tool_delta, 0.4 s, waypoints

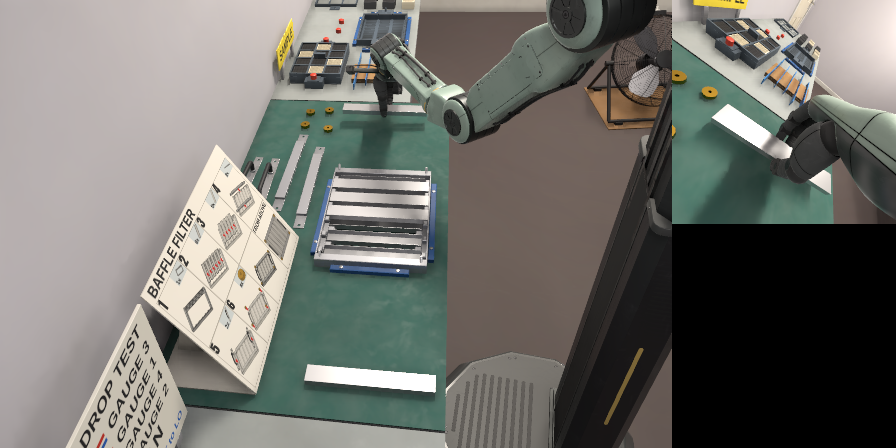R 84 919 1497, 0 100 0, 15 0 99, 31, tips 20 30 149, 31 80 150, 8 80 150, -13 51 68. Base. Camera 976, -4 67 74, 100 6 0

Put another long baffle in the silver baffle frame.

R500499499500500500485t501519496i499491498m500491497r500499501 B446500500
